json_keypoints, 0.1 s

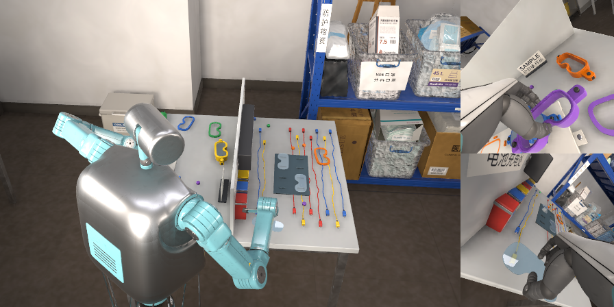R 492 -161 92, 0 0 -100, 93 36 0, 20, tips 17 22 107, 17 70 108, 6 44 67. L 370 410 92, 0 0 -100, -79 62 0, 41, tips 15 -18 125, 21 -74 125, 5 -74 125. Base. Camera -642 -962 1483, 60 53 -60, 67 -74 1
{"right": {"points": [491.6, -162.0, 211.9, 473.1, -168.7, 91.9, 509.9, -154.3, 91.9], "thumb": [16.9, 22.0, 107.1], "index": [17.1, 69.6, 107.5], "middle": [6.2, 43.6, 67.1]}, "left": {"points": [370.0, 410.2, 212.5, 346.6, 429.0, 92.4, 394.3, 391.7, 92.5], "thumb": [15.3, -18.4, 124.5], "index": [20.6, -73.8, 125.4], "middle": [4.7, -74.1, 125.3]}, "base": [0.0, 0.0, 0.000]}

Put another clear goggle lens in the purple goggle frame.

{"right": {"points": [492.0, -161.9, 211.8, 480.3, -166.0, 91.8, 503.2, -157.1, 91.8], "thumb": [16.6, 23.9, 106.2], "index": [17.2, 65.8, 106.7], "middle": [6.2, 43.6, 67.0]}, "left": {"points": [370.1, 410.0, 212.6, 352.4, 424.4, 92.5, 388.8, 396.0, 92.7], "thumb": [16.2, -28.9, 123.3], "index": [21.0, -67.1, 124.3], "middle": [5.0, -70.1, 124.3]}, "base": [-19.4, 47.2, -0.064]}
